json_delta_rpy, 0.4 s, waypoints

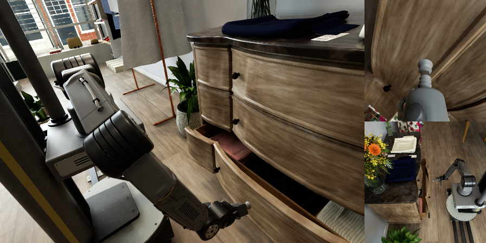R 386 -368 155, 91 1 -42, 29 70 65, 40. Base. Camera 51 -659 768, 38 77 -51, 85 -51 -14

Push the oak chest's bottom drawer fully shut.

{"arm": {"position": {"x": 50.7, "y": 0.5, "z": -37.7}, "rotation": {"roll": -0.2, "pitch": 2.3, "yaw": -0.2}}, "base": {"forward": 0.0, "left": 0.1, "turn_left": 0.0}}
